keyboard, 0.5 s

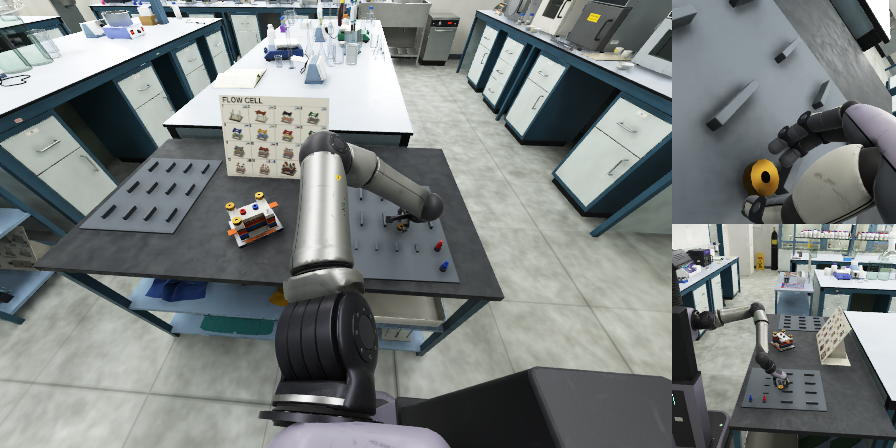R 215 570 495, 0 100 0, 7 0 100, 35, tips 12 15 104, 20 63 105, 5 63 105, -9 34 56. Base. Head -86 49. Camera 604, 0 75 66, 100 0 0

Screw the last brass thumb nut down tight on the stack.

> f4 x6 thumb 0 5 0 index 0 -5 0 middle 0 -5 0
